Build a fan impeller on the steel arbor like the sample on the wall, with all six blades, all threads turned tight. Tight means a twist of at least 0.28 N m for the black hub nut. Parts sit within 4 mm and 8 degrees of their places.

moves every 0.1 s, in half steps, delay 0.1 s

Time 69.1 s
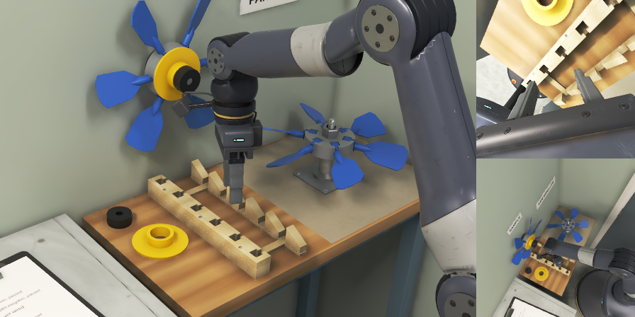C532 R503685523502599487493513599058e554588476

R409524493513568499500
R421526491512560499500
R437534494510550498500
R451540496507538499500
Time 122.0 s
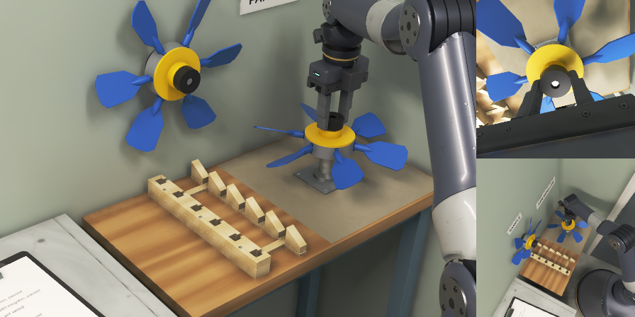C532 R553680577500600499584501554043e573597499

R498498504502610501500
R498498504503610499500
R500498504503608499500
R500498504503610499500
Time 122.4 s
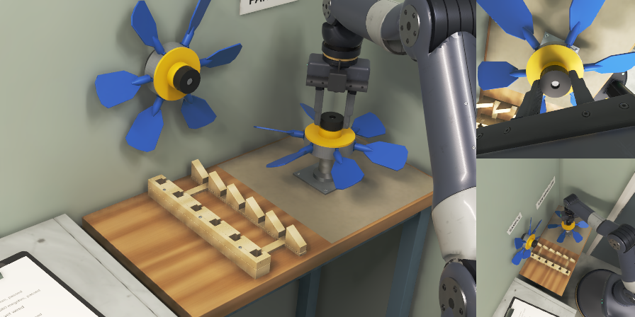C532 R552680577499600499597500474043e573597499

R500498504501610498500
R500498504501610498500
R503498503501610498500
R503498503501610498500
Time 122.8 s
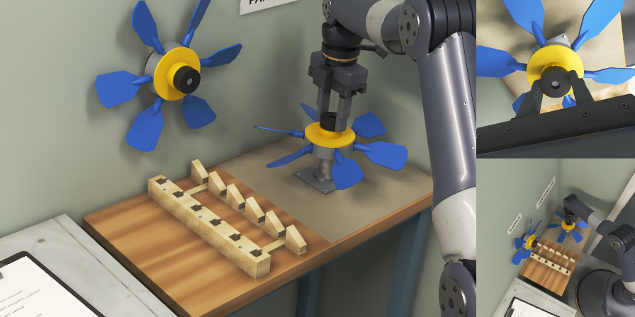C532 R552680578499600499547500412043e573597499

R503498503501610498500
R504498502501608498500
R504498502501608498500
R502498501501608498500
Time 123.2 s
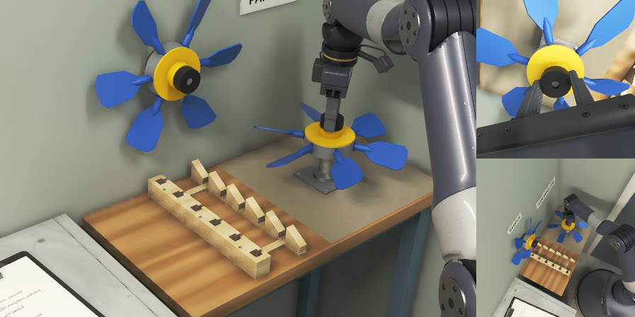C532 R552680578499600500467499406043e573597499

R502498501499600497500
R502498501500582500500
R503498499500558500500
R503498499500530500500
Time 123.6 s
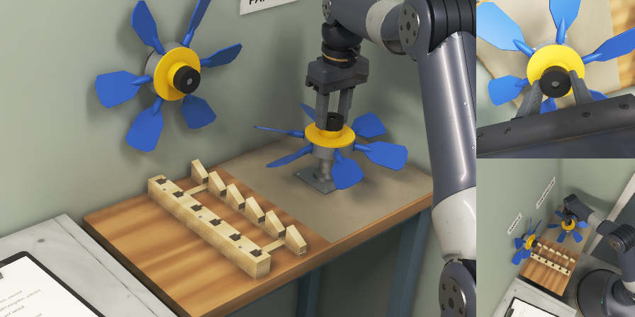C532 R552680578499600500415499447043e573597499

hold
hold
R503498499500500500510
hold
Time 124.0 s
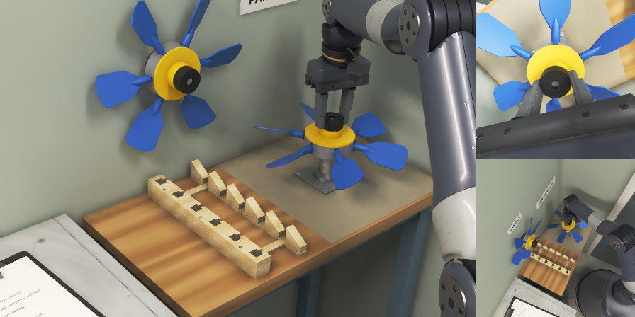C532 R552680578499600500411499454043e573597499

R501498498
hold
R499498497500498500500
R501498498500478500500
R501498498500450500500
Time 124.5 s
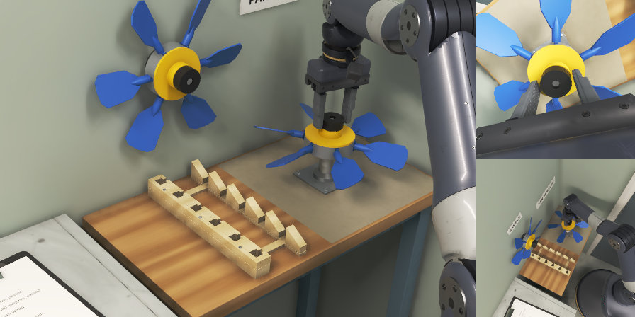C532 R552680578499600500411499454052e573597499

R501500498500424500500
R501500498500406500500
R501498498500396500500
R500498500502394501500
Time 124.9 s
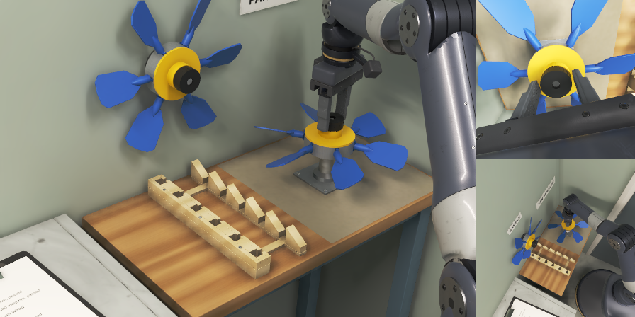C532 R552680578500600500446499416052e573597499

R500498500502394501500
R501498498500394500500
R501498498500394500500
R501500498500394500500
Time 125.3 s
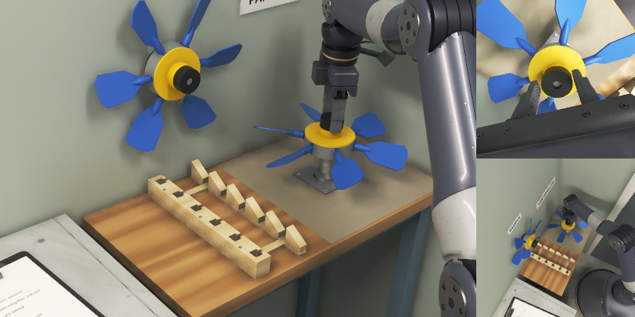C532 R552680578500600500523500403052e573597499

R501500498500396500500
R501498498500396500500
R501498498500410500500
R501498498500432500500
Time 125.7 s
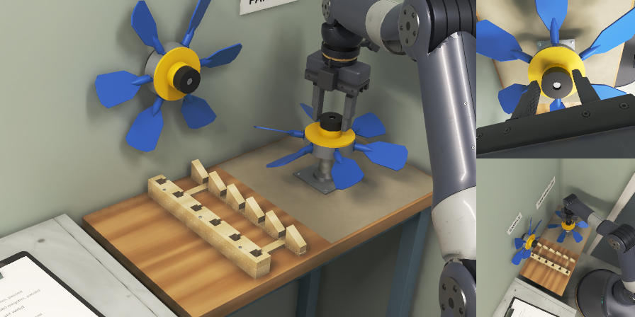C532 R552680578500600500586500448052e573597499

R501498498500460500500
hold
hold
R501498498500500500483
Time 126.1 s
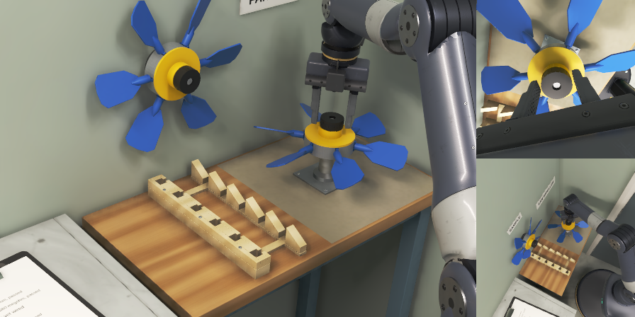C532 R552680578500600500598500480052e573597499

hold
hold
hold
R501500498499502502500
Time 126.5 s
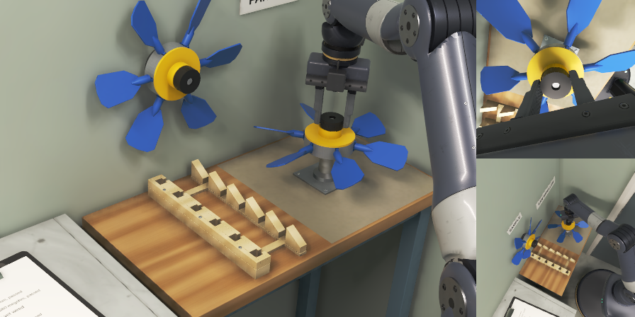C532 R552680578500600500598500480043e573597499

R501500498500522500492
R500500500500550500500
R498500499500576500500
R498500499500594500500
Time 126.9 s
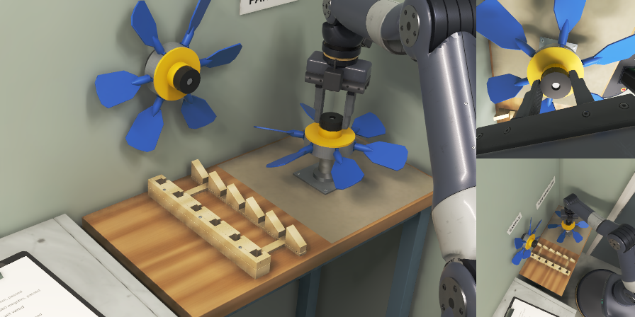C532 R553680578499600499590500456043e573597500

R498500499500604500500
R498500499500608500500
R498500499500608500500
R497500501500604500500
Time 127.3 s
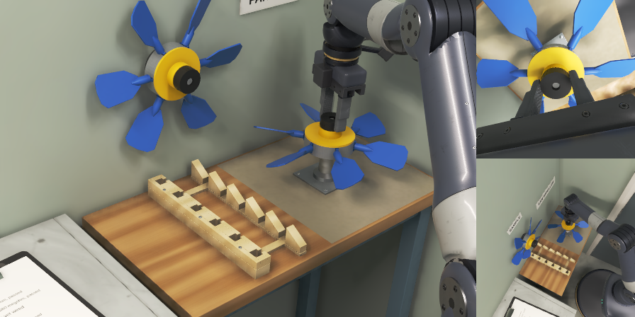C532 R553680578499600500533500406043e573597499

R497500501500592500500
R497500501500572500500
R497500501500542500500
hold
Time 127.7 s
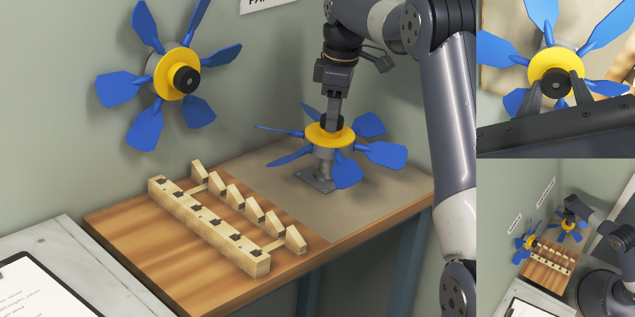C532 R553680578499600500473500404043e573597499

hold
R500500500
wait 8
R501500498500500500540
R501500498500500500540
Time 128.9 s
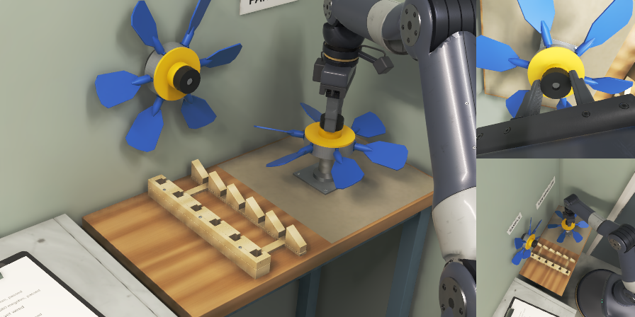C532 R553680578499600500470500405043e573597499

R501498498500500500540
R501498498500500500540
R501498498500500500540
R501498498500500500536
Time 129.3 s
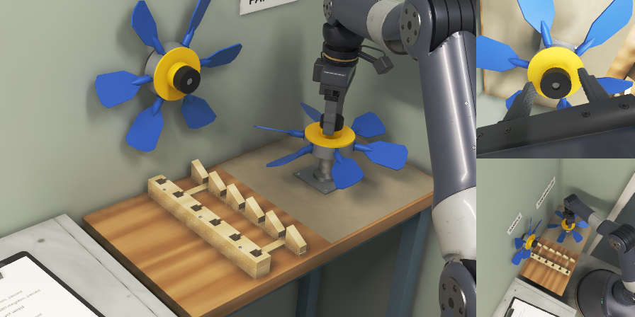C532 R553680578499600500470500405073e573596499

hold
hold
hold
hold
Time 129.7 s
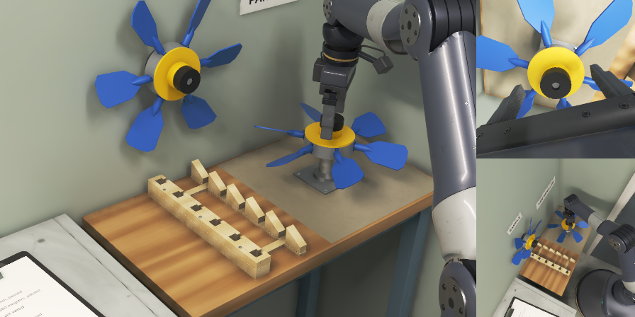C532 R553680578500600500470500405109e573596499

R500500500500492500500
R499500502500472500500
R497498501500456500500
R498498499500450500500
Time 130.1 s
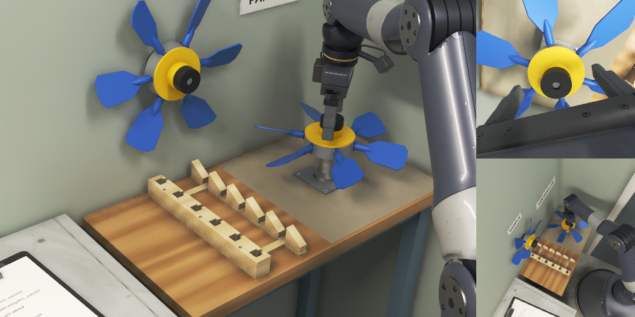C532 R553680578500600500479500402109e573597499

R501498498500448500500
R501498498502446501500
R501498498502446501500
R501498498500448500500
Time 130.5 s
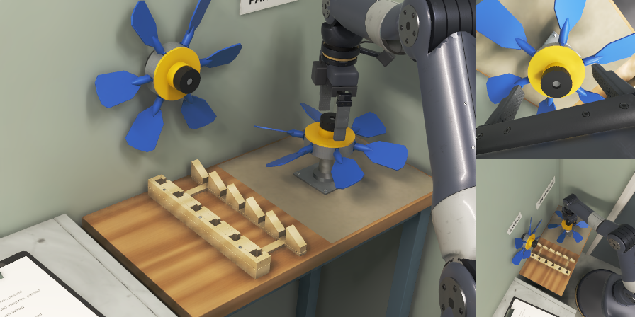C532 R552680578500600500519500402109e573597499

R501500498500448500500
R501500498500450500500
R502508496500462500500
R501526498500480500500
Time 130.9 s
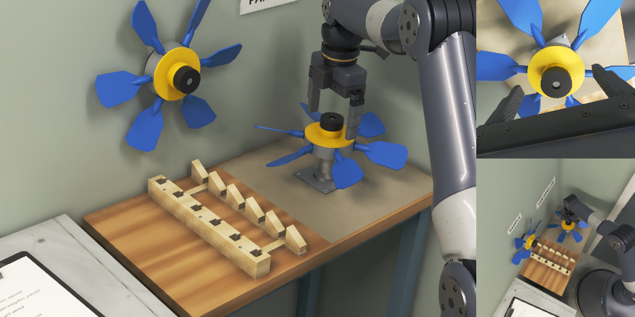C532 R552680578500600500555500416109e573597499

R501538498
R501540498
R501528498500500500460
R501514498500500500460
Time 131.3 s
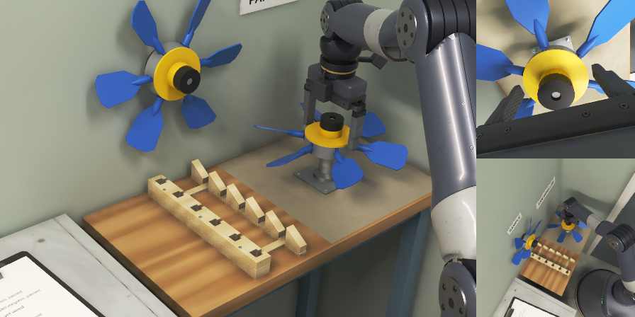C532 R552687578500600500562500422109e573598501

R501502498500502500460
R501498498500502500460
R501498498500500500490
R501498498500500500490
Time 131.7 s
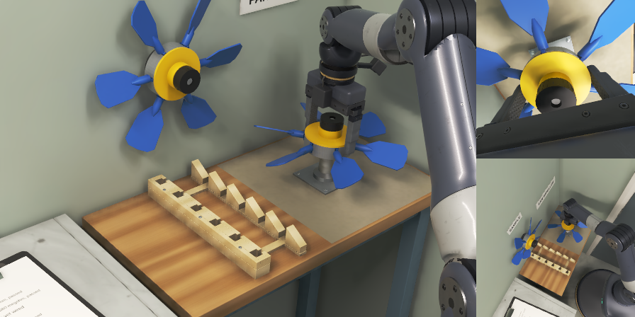C532 R552689578500600500562500422095e572599501

R501498498500500500490
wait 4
R500498500500496500500
R500498500500492500500
hold
hold
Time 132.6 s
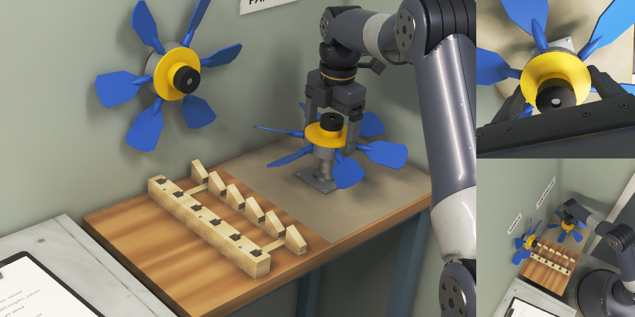C532 R552689578500600500564500423095e572599502

hold
R500498500500500500513
hold
R501498498
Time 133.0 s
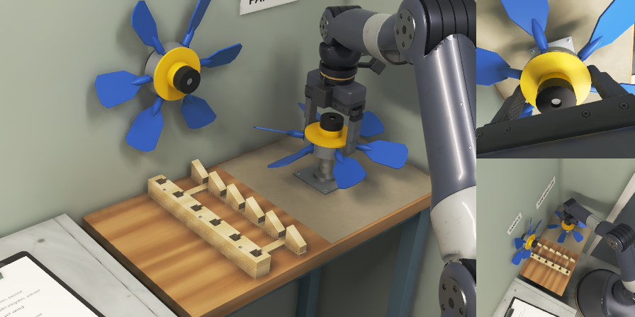C532 R552689578500600500565500424100e572599502

hold
R503496499
R503480499
R501464498
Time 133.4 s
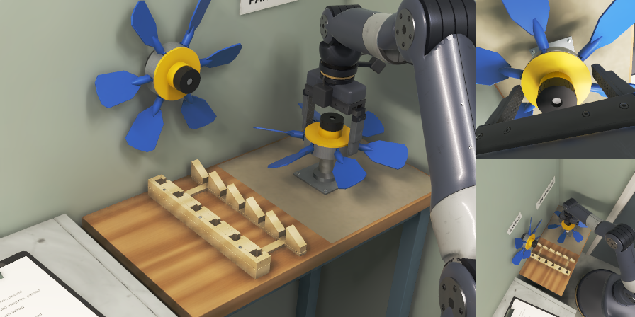C532 R552688578500600499565500424108e572599502

R501456498
R501460498
R501476498
R501490498
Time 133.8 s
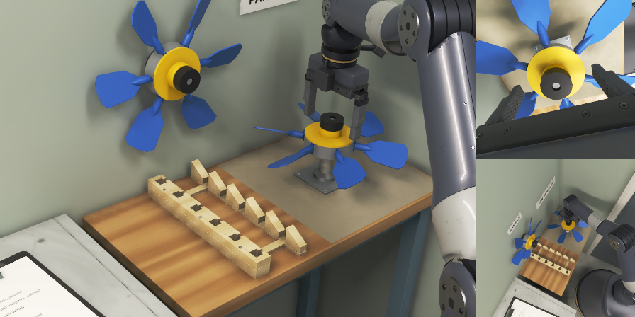C532 R552680578500600500565500424108e573597500

hold
R501500498502500501460
R501500498502500501460
R501498498500500500460
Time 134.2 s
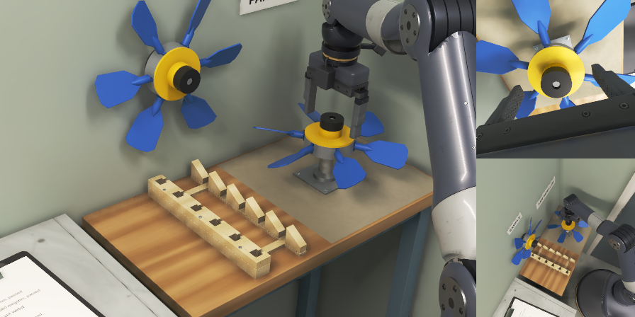C532 R552680578499600500565501424105e573597499

R501498498500500500460
R501500498500500500460
R501498498500500500460
R501498498500500500462
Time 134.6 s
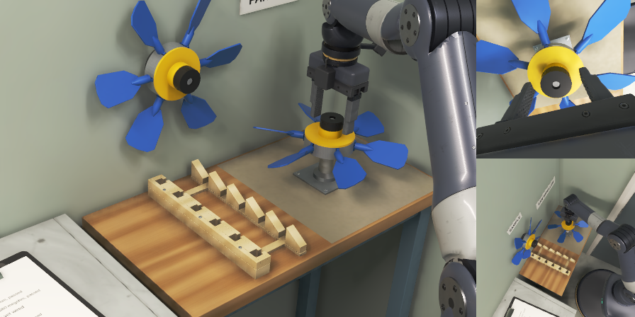C532 R552680578499600500565500424068e573597499

hold
hold
hold
hold
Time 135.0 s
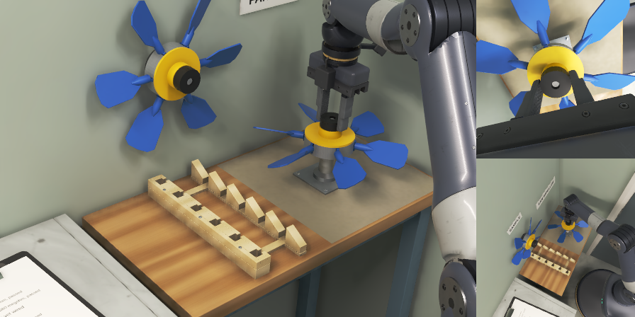C532 R552679578500600500565500424043e573597499

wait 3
R500498500500510500490
R500498500500520500500
R500498500500524500500
R500498500500524500500
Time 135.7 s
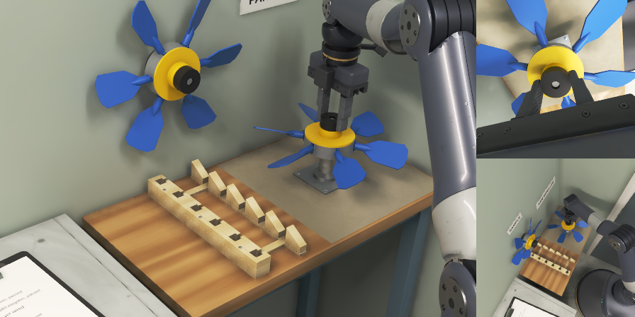C532 R552679578500600500559500419042e573597499

R500498500500524500500
R500498500500524500500
R500498500500524500500
R500498500500524500500
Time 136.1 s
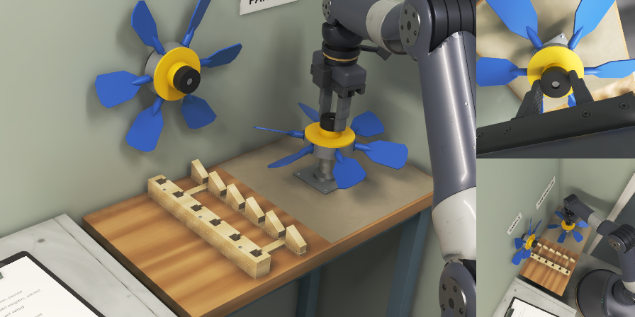C532 R552679578500600500544500410042e573597499

R500498500500524500500
R500498500500524500500
R500498500500524500500
R500498500500524500500
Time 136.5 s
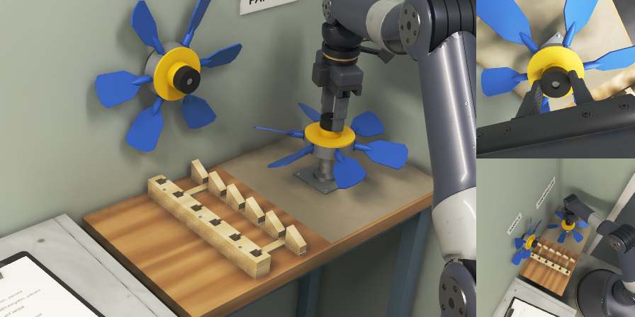C532 R552679578500600500530500405042e573597499

R500498500500520500500
R500498500502514501500
R501498498500498500500
hold
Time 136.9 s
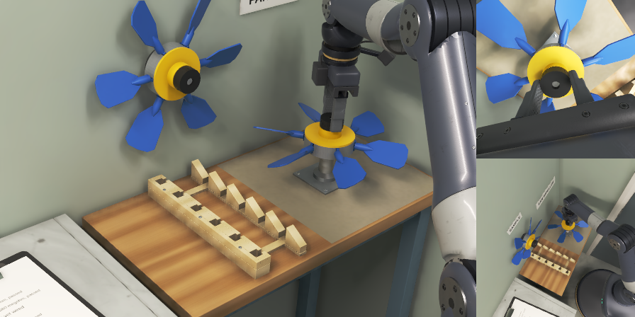C532 R552680578500600500517500401043e573597499

hold
hold
hold
R501498498500498500515
hold
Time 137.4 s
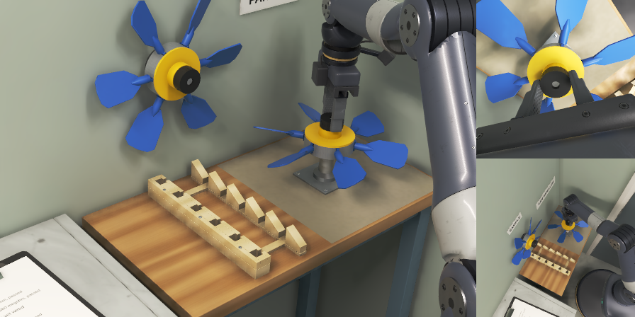C532 R552680578500600500519500402042e573597499

hold
hold
R501496498500500500503
R501480498
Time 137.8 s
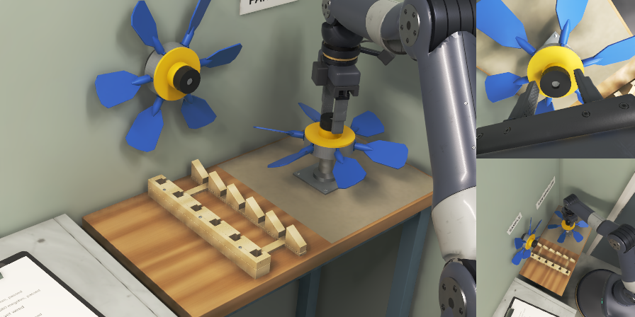C532 R552679578500600500519500402057e573597499

R501460498500500500504
R503444493
R505436483500500500504
R512434464
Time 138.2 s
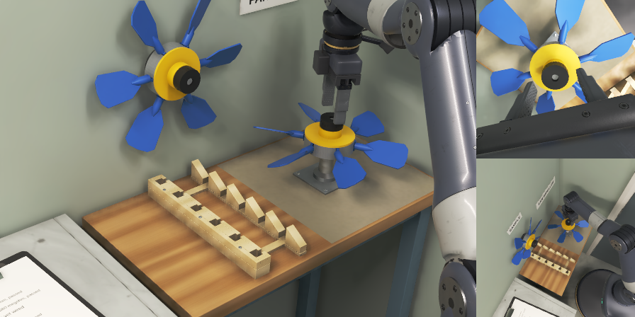C532 R552672577500600500519500402064e574595497

R516440444500500500505
R521450428
R522458420
R520470435
